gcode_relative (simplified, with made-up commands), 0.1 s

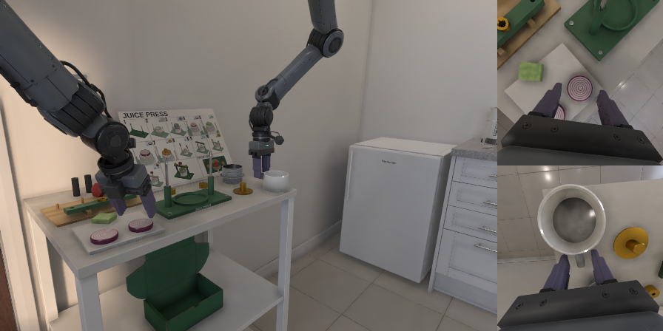R 230 -305 46, -4 0 -100, -10 99 0, 42. L 173 204 62, 24 -35 -90, -82 -57 0, 67. Base. Camera -475 495 334, 68 -70 -24, -72 -70 1

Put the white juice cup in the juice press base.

T1 G91 G1 X-0.4 Y-0.4 Z-2.4
